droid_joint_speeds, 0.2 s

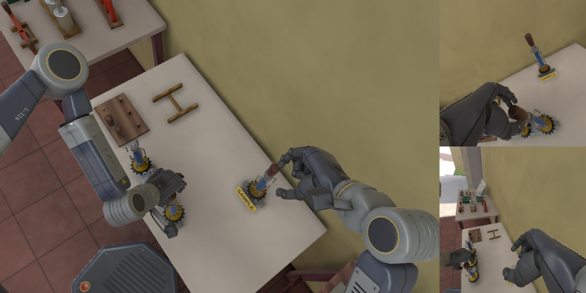R joints 58 79 -50 91 100 -91 12, 476 -212 1391, -21 37 -90, 87 49 0, 24, tips 15 20 124, 15 74 125, 7 43 74, -10 40 66, -22 39 60. L joints 6 80 -124 108 32 -78 121, 378 -7 1062, 0 0 -100, -100 4 0, 37, tips 16 -21 125, 24 -73 126, 6 -72 125, -10 -40 66, -22 -39 59. Torso joints 827. Base. Camera 232 -172 1946, 37 15 -92, 59 -80 10

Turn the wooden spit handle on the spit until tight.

[0.00, 0.00, 0.00, 0.00, 0.00, 0.00, 0.00, 0.75, 0.000, 0.000, 0.000, 0.000, 0.000, 0.000, 0.000, 0.000, 0.000, 0.000, 0.000, 0.000, 0.000, 0.000, 0.000, 0.00, 0.00, 0.00, 0.00, 0.00, 0.00, 0.00, 0.69, -0.008, -0.027, 0.000, 0.000, 0.034, 0.000, 0.000, 0.019, 0.005, 0.000, 0.000, 0.000, 0.000, 0.000, 0.000, 0.000, 0.000, 0.000, 0.00]
